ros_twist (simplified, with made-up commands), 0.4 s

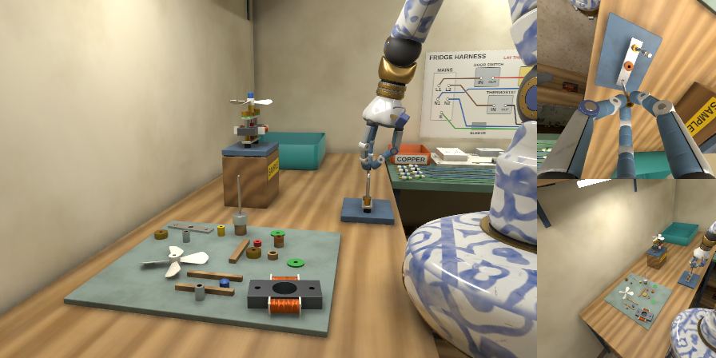R 330 -340 113, 21 0 -98, 98 -2 21, 7, tips 0 -8 146, 12 7 150, -12 5 149. Base. Camera 211 558 290, 37 -90 -24, -92 -38 -1

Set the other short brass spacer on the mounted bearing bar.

twist: {linear: {x: 0.000, y: 0.001, z: -0.010}, angular: {x: 0.00, y: 0.00, z: 0.00}}
gripper: {position: 0.000}
thumb: {thumb_x: 0.000, thumb_y: 0.000, thumb_z: 0.000}
index: {index_x: 0.000, index_y: 0.000, index_z: 0.000}
middle: {middle_x: 0.000, middle_y: 0.000, middle_z: 0.000}
cmd_vel: {linear: {x: 0.000, y: 0.000}, angular: {z: 0.000}}
